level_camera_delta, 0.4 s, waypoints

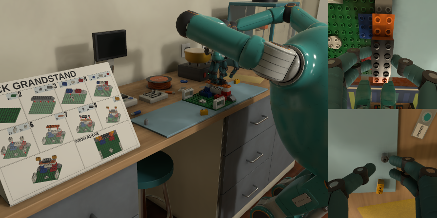R 335 423 1549, 0 100 0, -72 0 69, 20, tips 0 -19 146, 12 18 147, -12 18 147. L 252 394 1367, -1 100 2, 70 0 71, 25, tips 0 20 144, 12 -22 146, -12 -22 146. Base. Camera 494, 0 37 93, 100 0 0

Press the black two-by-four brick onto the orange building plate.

R500503502500488500499t500500500i500500500m500500501 L500504500499499500486t500497499i500502499m500502499 B500500500
